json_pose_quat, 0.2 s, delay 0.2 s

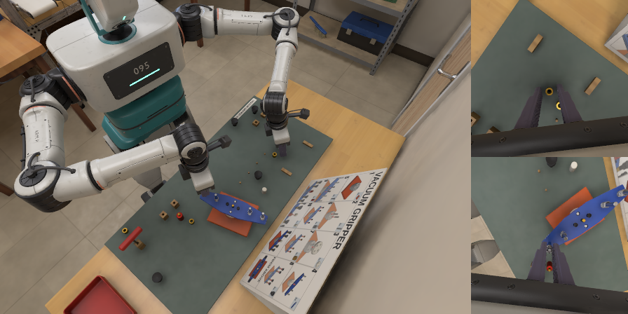R 457 -55 126, 0 0 -100, 94 -34 0, 12. L 480 281 27, 12 17 -98, 82 -58 0, 32. Base. Camera 774 -196 863, -39 33 -86, 67 74 -2
{"right": {"position": [0.457, -0.055, 0.126], "rotation": [0.001, -0.819, -0.574, 0.000], "gripper": 0.012}, "left": {"position": [0.480, 0.281, 0.027], "rotation": [0.049, -0.883, -0.458, -0.094], "gripper": 0.032}, "base": [0.000, 0.000, 0.000]}

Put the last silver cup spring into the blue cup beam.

{"right": {"position": [0.457, -0.055, 0.115], "gripper": 0.000}}
